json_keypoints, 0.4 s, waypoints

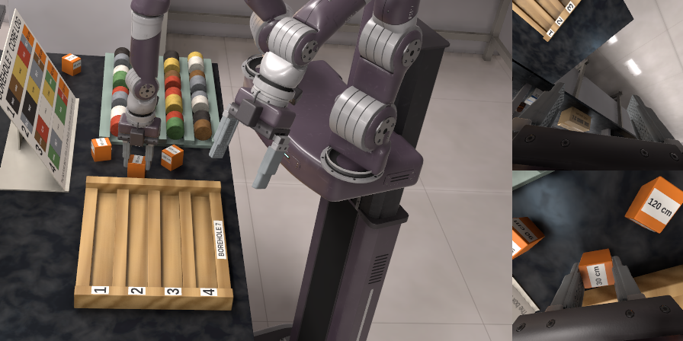R 340 -275 895, 0 -1 -100, -88 48 -1, 42. L 379 298 1294, 37 13 -92, -32 95 0, 94. Base. Camera 922 1259 2080, -42 -70 -58, -89 43 13
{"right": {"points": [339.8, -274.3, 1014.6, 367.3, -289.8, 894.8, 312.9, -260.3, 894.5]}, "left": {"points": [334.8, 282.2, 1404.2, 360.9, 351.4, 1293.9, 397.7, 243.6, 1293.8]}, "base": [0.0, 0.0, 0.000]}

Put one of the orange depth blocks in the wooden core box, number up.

{"right": {"points": [350.2, -265.2, 1075.7, 374.0, -277.3, 955.8, 326.9, -252.9, 955.7]}, "left": {"points": [334.0, 282.4, 1404.4, 360.2, 351.6, 1294.1, 397.1, 243.7, 1294.1]}, "base": [0.2, 0.2, 0.000]}
